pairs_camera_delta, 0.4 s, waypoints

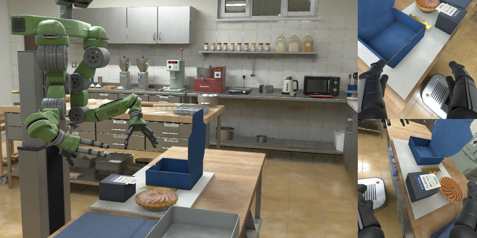R -345 151 1566, 62 51 59, 76 -24 -60, 126, tips 18 -101 128, 18 101 130, -18 101 130, -18 -101 130. L -187 126 1958, 21 85 -49, -94 3 -34, 126, tips 18 74 147, 18 -74 147, -18 -74 147, -18 74 147. Base. Camera 591, 1 -99 -16

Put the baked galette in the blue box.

R: position x=+5 y=+1 z=-2 rotation rx=-1.1 ry=+0.0 rz=-0.1 thumb thumb_x=+0 thumb_y=-1 thumb_z=-1 index index_x=+0 index_y=+2 index_z=-2 middle middle_x=+0 middle_y=+2 middle_z=-2 ring ring_x=+0 ring_y=-2 ring_z=-2 | L: position x=+4 y=-2 z=+2 rotation rx=+0.6 ry=+1.2 rz=-1.1 grip=-2 thumb thumb_x=+0 thumb_y=-6 thumb_z=+0 index index_x=+0 index_y=+6 index_z=+0 middle middle_x=+0 middle_y=+6 middle_z=+0 ring ring_x=+0 ring_y=-6 ring_z=+0 | base forward=+0 left=+0 turn_left=+0.0
